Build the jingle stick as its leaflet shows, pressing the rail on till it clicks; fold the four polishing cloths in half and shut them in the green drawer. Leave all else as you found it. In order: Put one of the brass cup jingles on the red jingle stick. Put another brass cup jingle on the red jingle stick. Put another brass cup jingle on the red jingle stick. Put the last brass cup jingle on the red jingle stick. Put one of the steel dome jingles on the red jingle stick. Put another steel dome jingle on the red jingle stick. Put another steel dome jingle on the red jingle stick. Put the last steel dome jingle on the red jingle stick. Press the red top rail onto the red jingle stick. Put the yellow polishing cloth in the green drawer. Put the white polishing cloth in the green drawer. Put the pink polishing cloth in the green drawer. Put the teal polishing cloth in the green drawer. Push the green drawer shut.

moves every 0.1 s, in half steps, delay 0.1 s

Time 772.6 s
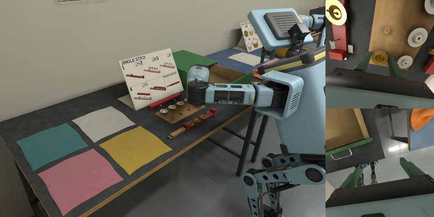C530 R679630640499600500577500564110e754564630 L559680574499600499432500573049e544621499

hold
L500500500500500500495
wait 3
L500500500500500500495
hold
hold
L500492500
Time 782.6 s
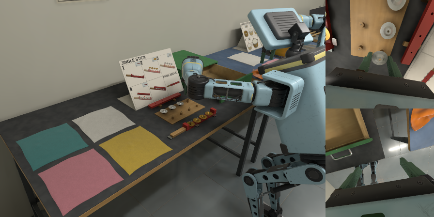C530 R679630640499600500577500564110e754564630 L549670583499600501432499573042e545617506

L542494445
L542500443
L542500443498498498500
L544500443
L544502443e500496454
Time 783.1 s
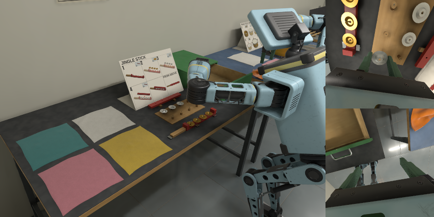C530 R679630640499600500577501564110e754564630 L561669568500600500431499573042e544618492

L542502441e502494454
L542500443
L542502445
L539510449
L527524465
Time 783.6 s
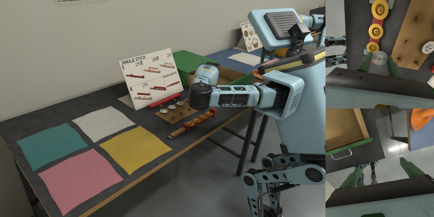C530 R679630640499600500577501564110e754564630 L571670554500600500431500573042e544617482

L512534483
L505530495
L500522498
L500510500
hold
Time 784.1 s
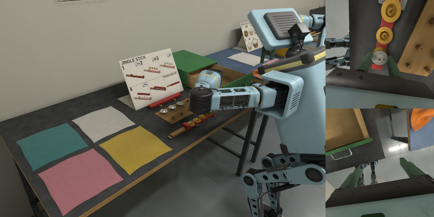C530 R679630640499600500577501564110e754564630 L574677550500600500432500573042e545620479

L500500500
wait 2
L498502498
L498504498
L498506500
L498508500
L500510500
